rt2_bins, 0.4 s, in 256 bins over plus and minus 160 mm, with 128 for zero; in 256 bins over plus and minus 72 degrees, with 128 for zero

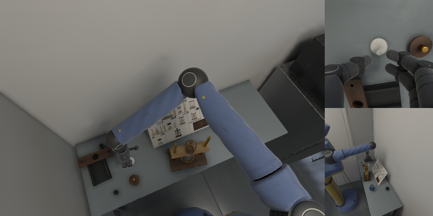R 703 104 99, 0 1 -100, -92 39 0, 27, tips 0 -25 177, 15 24 178, -15 24 178. Base. Camera 322 87 1342, 39 -25 -89, -56 -83 -1

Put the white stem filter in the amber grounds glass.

0 128 128 109 127 128 129 210 128 128 128 128 128 128 128 128 128 128 128 128
